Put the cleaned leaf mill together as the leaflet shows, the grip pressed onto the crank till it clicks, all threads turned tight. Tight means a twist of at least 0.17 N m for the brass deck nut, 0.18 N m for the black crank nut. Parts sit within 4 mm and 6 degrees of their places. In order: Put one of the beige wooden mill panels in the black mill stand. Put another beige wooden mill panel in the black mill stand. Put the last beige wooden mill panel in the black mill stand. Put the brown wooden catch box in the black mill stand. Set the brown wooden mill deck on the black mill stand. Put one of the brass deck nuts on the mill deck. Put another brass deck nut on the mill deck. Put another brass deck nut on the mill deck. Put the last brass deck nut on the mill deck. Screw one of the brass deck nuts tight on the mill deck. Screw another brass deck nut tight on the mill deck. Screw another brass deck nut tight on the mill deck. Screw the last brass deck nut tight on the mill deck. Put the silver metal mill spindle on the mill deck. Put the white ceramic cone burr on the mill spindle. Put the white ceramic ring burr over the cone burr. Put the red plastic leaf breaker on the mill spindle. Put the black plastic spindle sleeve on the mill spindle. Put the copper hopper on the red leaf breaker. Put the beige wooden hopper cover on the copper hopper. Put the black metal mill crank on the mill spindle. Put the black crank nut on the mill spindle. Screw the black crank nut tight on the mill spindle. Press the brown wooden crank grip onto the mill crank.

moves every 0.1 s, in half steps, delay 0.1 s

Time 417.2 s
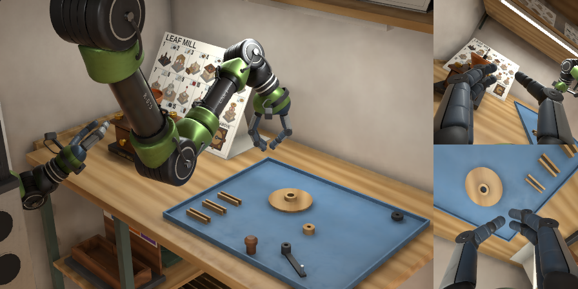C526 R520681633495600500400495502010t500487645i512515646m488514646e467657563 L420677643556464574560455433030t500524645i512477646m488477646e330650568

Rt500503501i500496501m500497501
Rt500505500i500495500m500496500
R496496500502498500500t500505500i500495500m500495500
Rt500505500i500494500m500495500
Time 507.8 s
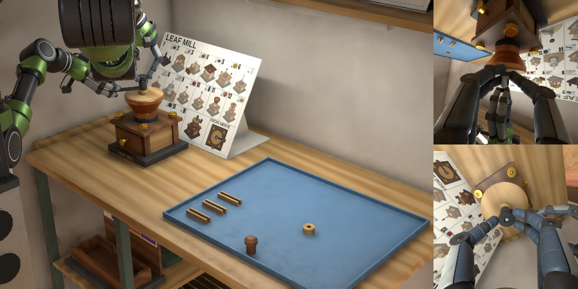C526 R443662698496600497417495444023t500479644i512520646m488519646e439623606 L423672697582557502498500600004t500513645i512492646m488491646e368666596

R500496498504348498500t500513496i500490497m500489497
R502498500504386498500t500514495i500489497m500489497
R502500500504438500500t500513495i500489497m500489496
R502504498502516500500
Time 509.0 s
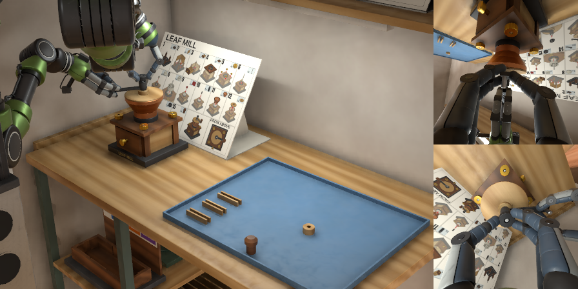C526 R443662699496600500400496493019t500482644i512517646m488517646e438613611 L423672697582557502498500600004t500513645i512492647m488491646e368666596

R502496496500418498500t500497500i500503500m500503500
R502494496500370498500t500496500i500503500m500503500
R502494496500348498500t500501502i500501501m500501501
R502494496502342498500t500502502i500502501m500501501
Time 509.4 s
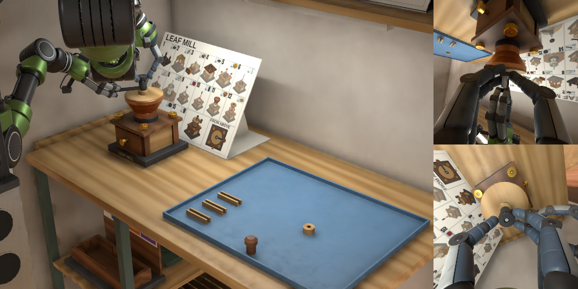C526 R443662698496600497417495444025t500478644i512520646m488520646e439623606 L423672697582557502498500600004t500513645i512492647m488491646e368666596

R502496498502348498500
R502498500504386500500t500501500i500499500m500499500
R502502500504438500500t500506497i500494498m500494498
R500506498502516500500t500512495i500489497m500490497
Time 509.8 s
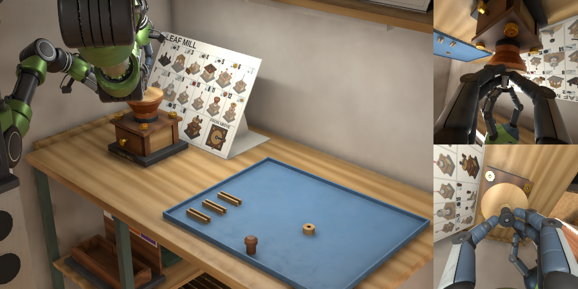C526 R443662698499600496470496405022t500481645i512520646m488520647e443630601 L423672697582557502498500600004t500513645i512492647m488490646e368666596

R502508496500584500500t500515494i500488496m500487496
R499506494500632500500i500490497
R502504496500654500500m500487496
R502504496502660498500
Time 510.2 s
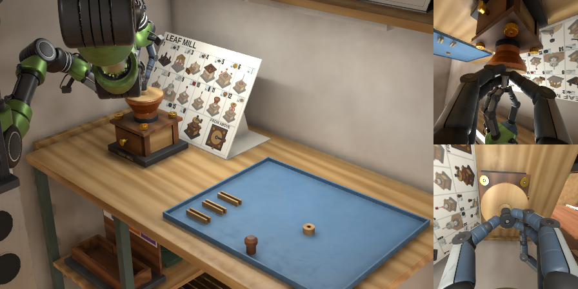C526 R443663698496600497426495433018t500483644i512516645m488519646e440626604 L422672697582557502498500600004t500513645i512492646m488491645e368666596

R504502496502654496500t500510496i500493498m500490497
R504500496499616494500t500503499i500498499m500497499
R504498496500566496500t500499500i500501500m500501500
R502496496500486496500t500498500i500502500m500502500
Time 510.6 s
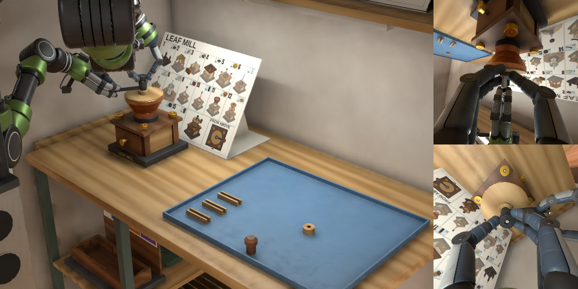C526 R443663698496600500400496493020t500482644i512517645m488520646e438613611 L423672697582557502498500600004t500513645i512492647m488491645e368666596

R502494496500418498500t500497500i500504500m500503500
R502492496500370500500t500496500i500504500m500503500
R502494496500348500500t500498501i500498501m500496500
R502494496502342500500t500498501i500498501m500496500
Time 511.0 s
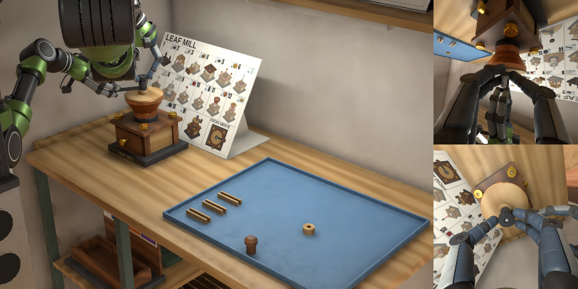C526 R443662698496600497417495444026t500478645i512520646m488522646e439623606 L423672697582557502498500600004t500513645i512492647m488490645e368666596

R502496498504348498500t500498501i500497501m500496500
R502498500504386498500t500499500i500499500
R502500500504438498500t500506498i500496499m500496499
R502504498502516500500t500503500i500497500m500497500
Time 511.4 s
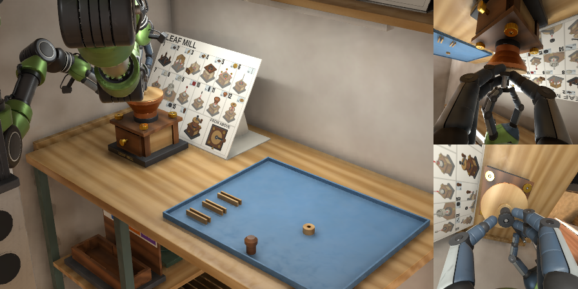C526 R443662698499600496470496405023t500478645i512518646m488518646e443630601 L423672697582557502498500600004t500513645i512492647m488491645e368666596

R502508496502584500500t500504500i500498500m500501500
R502506496500632500500t500501500i500498500m500497500
R500504496502654500500t500508497i500494498m500492497
R502500498502660498500t500514494i500490496m500487495
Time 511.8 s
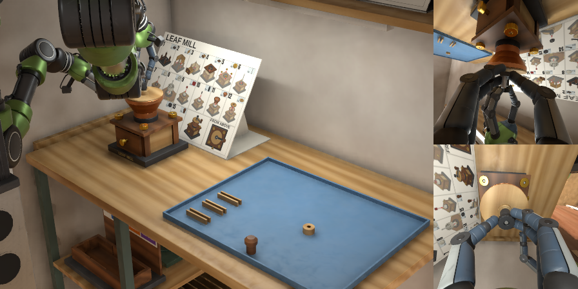C526 R443663698496600496426495433019t500480645i512515646m488518647e440626604 L423672697582557502498500600004t500513645i512492647m488491645e368666596

R504496498502654496500t500510496i500493497m500490497
R504492496502616496500t500502500i500499500m500497500
R506490495500564496500t500497501i500503501m500501501
R504488496500484498500t500496501i500504501m500502500
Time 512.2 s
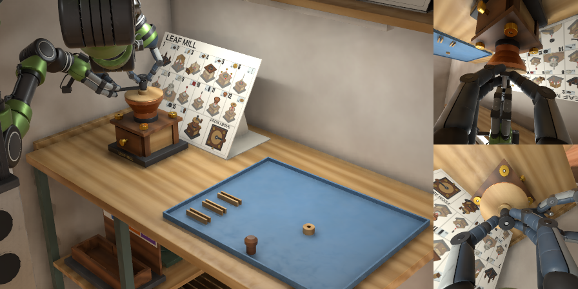C526 R443663698496600500400496494020t500480645i512515646m488519647e438613611 L423672697582557502498500600004t500513645i512492647m488491645e368666596

R502488498500416498500t500495500i500504500m500503499 Lt500494498i500506498m500504499
R502492498500368500500t500495500i500505500m500504499 Lt500493498m500505499
R502494496500346498500t500503501i500499500m500495500 Lt500495498i500505498m500503499
R502496498502342498500t500503501i500500501m500495500
